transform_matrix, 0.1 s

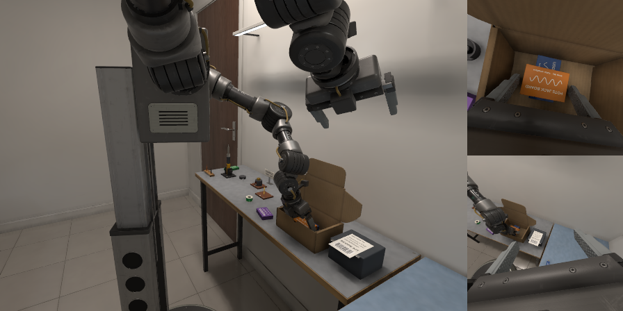R 418 -338 495, 65 50 -57, 73 -61 30, 110. L 490 30 41, 44 16 -88, 34 -94 0, 98. Base. Camera 129 -795 543, 10 96 -26, 99 -10 1
right matrix: 0.201 0.735 0.648 0.418 0.611 -0.611 0.503 -0.338 0.765 0.295 -0.572 0.495; gripper: 0.110
left matrix: 0.828 0.343 0.443 0.490 0.302 -0.939 0.163 0.030 0.472 -0.001 -0.882 0.041; gripper: 0.098
base: 0.000 0.000 0.000

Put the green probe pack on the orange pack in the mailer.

right matrix: 0.201 0.734 0.648 0.418 0.611 -0.611 0.503 -0.338 0.765 0.295 -0.572 0.495
left matrix: 0.829 0.343 0.443 0.490 0.302 -0.939 0.163 0.030 0.472 -0.001 -0.882 0.049
